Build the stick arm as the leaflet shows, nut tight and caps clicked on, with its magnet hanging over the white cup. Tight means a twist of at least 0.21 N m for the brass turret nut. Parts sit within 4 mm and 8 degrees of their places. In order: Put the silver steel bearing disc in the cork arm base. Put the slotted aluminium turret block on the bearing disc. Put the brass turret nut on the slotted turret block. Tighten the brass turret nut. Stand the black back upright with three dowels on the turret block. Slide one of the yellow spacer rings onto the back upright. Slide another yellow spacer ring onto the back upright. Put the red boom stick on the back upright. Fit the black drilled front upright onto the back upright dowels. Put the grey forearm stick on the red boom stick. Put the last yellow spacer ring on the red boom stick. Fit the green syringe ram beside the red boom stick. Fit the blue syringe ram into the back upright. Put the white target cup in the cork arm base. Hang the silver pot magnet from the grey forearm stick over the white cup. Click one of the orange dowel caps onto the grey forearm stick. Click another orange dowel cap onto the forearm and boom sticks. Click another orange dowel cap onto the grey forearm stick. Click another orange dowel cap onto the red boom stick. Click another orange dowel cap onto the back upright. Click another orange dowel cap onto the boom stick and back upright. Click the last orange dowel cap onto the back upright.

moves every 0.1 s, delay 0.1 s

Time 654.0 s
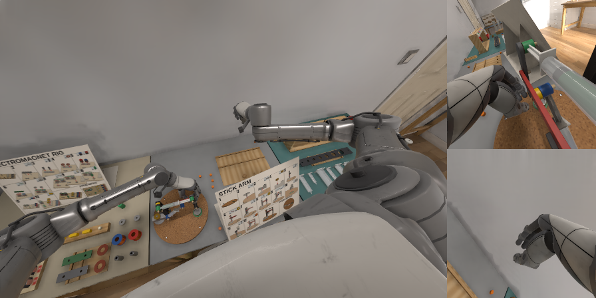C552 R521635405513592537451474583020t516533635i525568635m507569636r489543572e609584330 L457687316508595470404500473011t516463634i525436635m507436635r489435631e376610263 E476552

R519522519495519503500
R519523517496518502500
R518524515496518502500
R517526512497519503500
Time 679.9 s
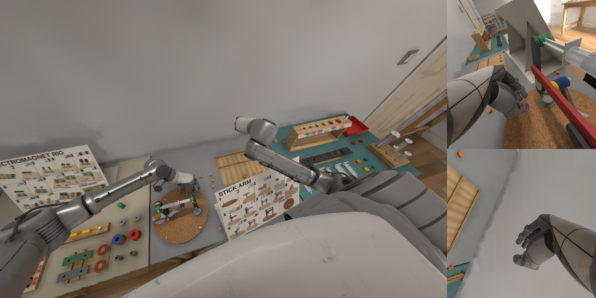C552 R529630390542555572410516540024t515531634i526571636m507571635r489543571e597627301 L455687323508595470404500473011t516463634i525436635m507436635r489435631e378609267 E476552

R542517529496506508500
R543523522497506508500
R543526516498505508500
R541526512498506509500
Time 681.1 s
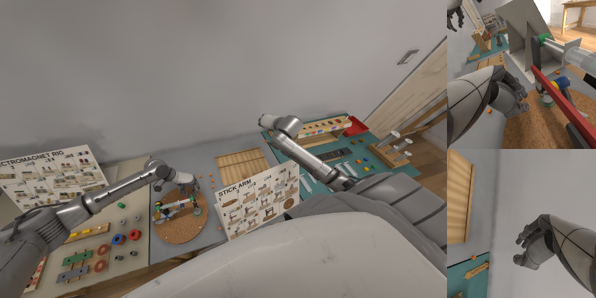C552 R559647405538571560416500554024t515531634i526571636m507571635r489543571e608622291 L455687323508595470404500473011t516463634i525436635m507436635r489435631e378609267 E476552

hold
hold
R498496498 L499497499e500496502
R499490498e499491503 L500490499e500489502
R499483498e499484502 L500483499e500484501
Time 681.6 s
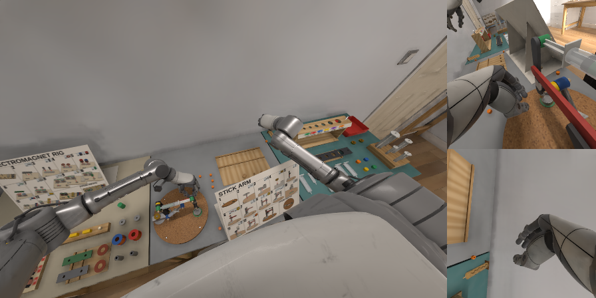C552 R558647405538571560416500554024t515531634i526571636m507571635r489543571e608623291 L455687323508595470404500473011t516463634i525436635m507436635r489435631e378609267 E476552

R500481498e499482502 L500481498e501482501
R500485498e498485502 L499486498e501485501
R500492499e498492502 L499493499
Re498499503
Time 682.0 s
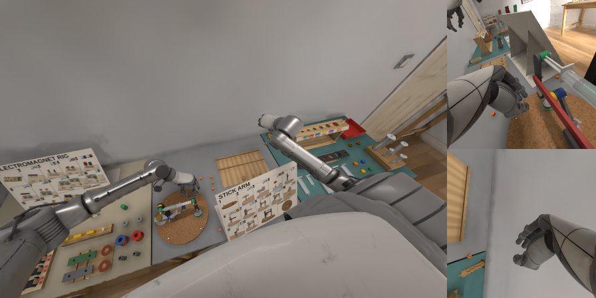C552 R558647405538571560416500554024t515531634i526571636m507571635r489543571e608622291 L455687323508595470404500473011t516463634i525436635m507436635r489435631e378608268 E476552

hold
hold
hold
B500499500
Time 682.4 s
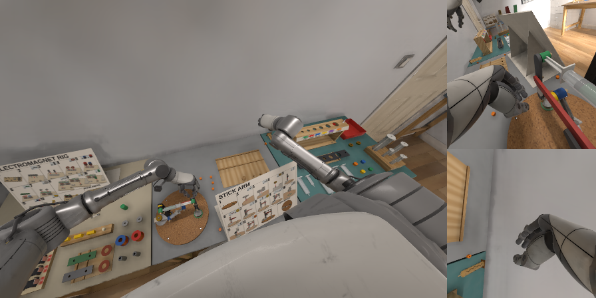C552 R558647405538571560416500554024t515531634i526571636m507571635r489543571e608622291 L455687323508595470404500473011t516463634i525436635m507436635r489435631e378608267 E476552

B503492501
B508478503
B513464505
B516455506
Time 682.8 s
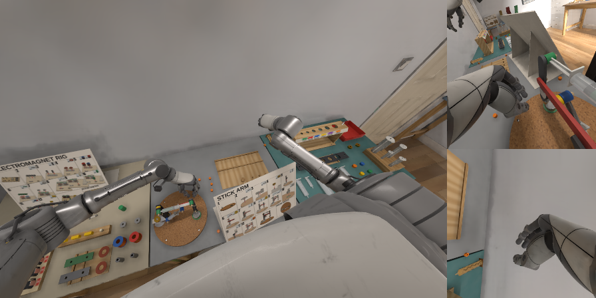C552 R559646406538570560416500554024t515531634i526571636m507571635r489543571e609622292 L456687324509595470404500473011t516463634i525436635m507436635r489435631e379608269 E476552

B517454506
B515460505
B510472503
B504488502
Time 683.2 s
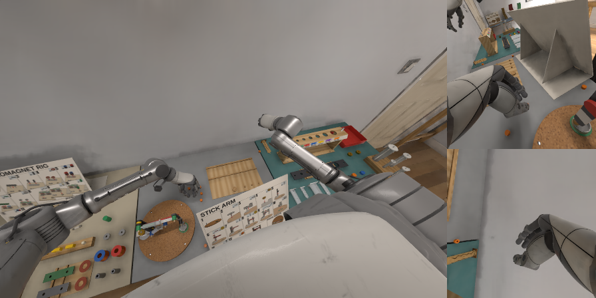C552 R557648404538571559416500554024t515531634i526571636m507571635r489543571e605622288 L454687322508595469404499473011t516463634i525436635m507436635r489435631e375608264 E476552

hold
hold
hold
hold
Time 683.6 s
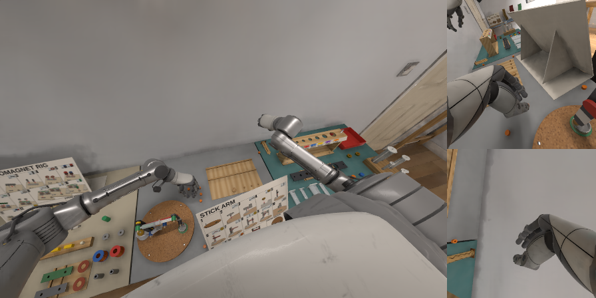C552 R558646405538570560416500554024t515531634i526571636m507571635r489543571e610622292 L455687323509595470404500473011t516463634i525436635m507436635r489435631e379608268 E476552

hold
hold
hold
hold
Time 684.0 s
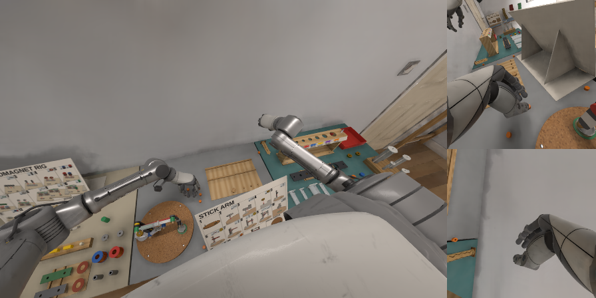C552 R558647405538571559416500554024t515531634i526571636m507571635r489543571e608622290 L455687322508595470404500473011t516463634i525436635m507436635r489435631e377608267 E476552

hold
hold
Rt499496501i499506501m500496497
Rt497484502i497520502m499483485
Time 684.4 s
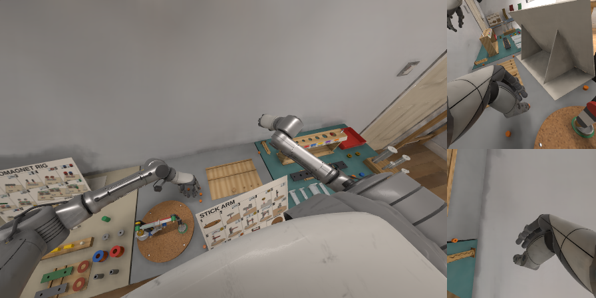C552 R558647405538571560416500554024t515531634i526571636m507571635r489543571e609622291 L455687323508595470404500473011t516463634i525436635m507436635r489435631e378608268 E476552

Rt495470501i494532501m499476464
Rt495466498i495533498m500481457
Rt496474496i494522496m501493466
Rt498486497i496510497m501499483
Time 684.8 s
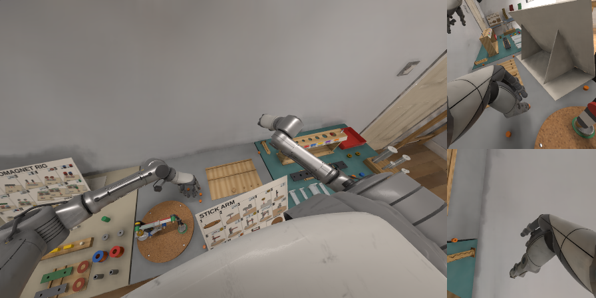C552 R558647405538571560416500554066t510495634i519609636m506546590r489543571e609622291 L455687323508595470404500473011t516463634i525436635m507436635r489435631e378608267 E476552

hold
Rm500501495
hold
hold
hold
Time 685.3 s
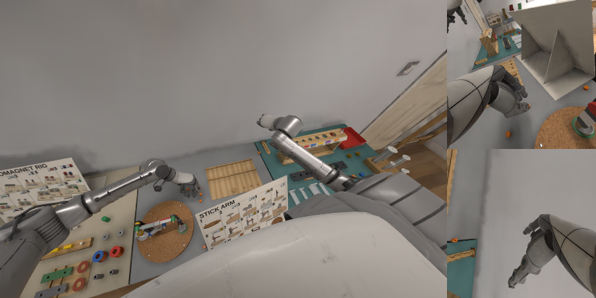C552 R558647405538571560416500554074t509490633i517612634m506547581r489543571e608622291 L455687323508595470404500473011t516463634i525436635m507436635r489435631e378608267 E476552

hold
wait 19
Re505493505
Re519476512
Re528461519
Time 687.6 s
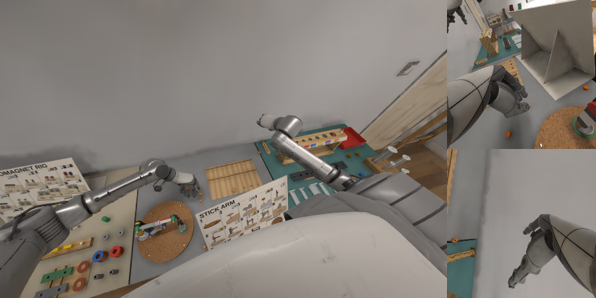C552 R558647405538571560416500554074t509490633i517612634m506547580r489543571e610621291 L455687323508595470404500473011t516463634i525436635m507436635r489435631e378608267 E476552

R500498499e528454523
Re523453524
Re518454524
R499499498e514455524
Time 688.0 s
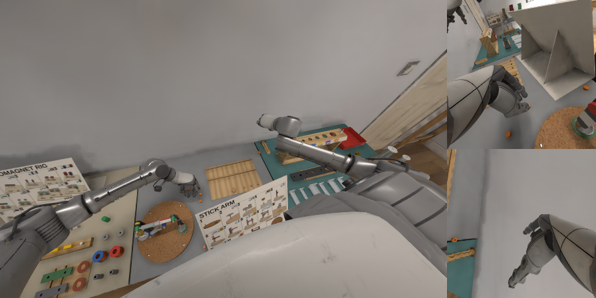C552 R558647405539570560416500554074t509490633i517612634m506547580r489543571e621604299 L455687323508595470404500473011t516463634i525436635m507436635r489435631e378608267 E476552

Re509456524
Re505457524
Re502459523
Re499463522
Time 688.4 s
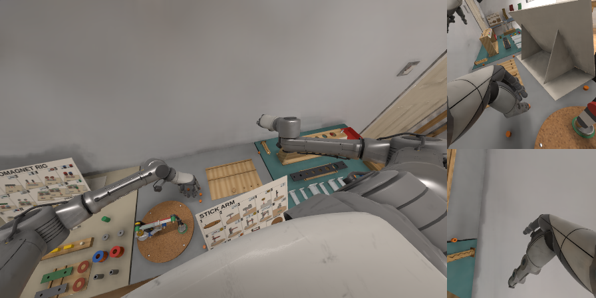C552 R558647405539570560416500554074t509490633i517612634m506547580r489543571e625585309 L455687323508595470404500473011t516463634i525436635m507436635r489435631e378608267 E476552

Re497464521
Re494469520
Re493472518
Re492475517
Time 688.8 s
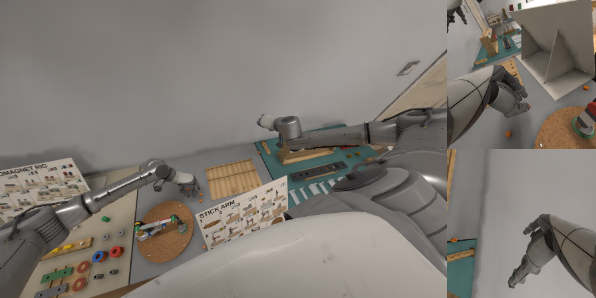C552 R558647405538570560416500554074t509490633i517612634m506547580r489543571e624567319 L455687322508595470404500473011t516463634i525436635m507436635r489435631e378608267 E476552

hold
hold
R500499498
hold
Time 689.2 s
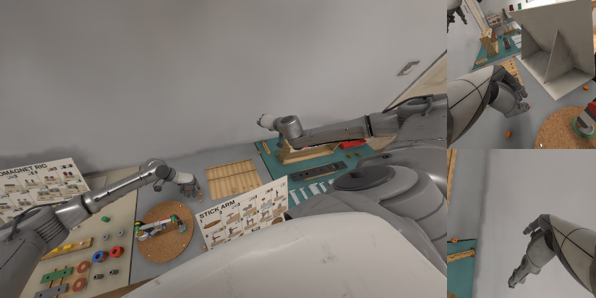C552 R558647405538571560416500554074t509490633i517612634m506547580r489543571e623563321 L455687322508595470404500473011t516463634i525436635m507436635r489435631e378608267 E476552

hold
hold
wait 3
R500515499500499500500t501505501i500493501
R500532500t501508501i499490501e493526503
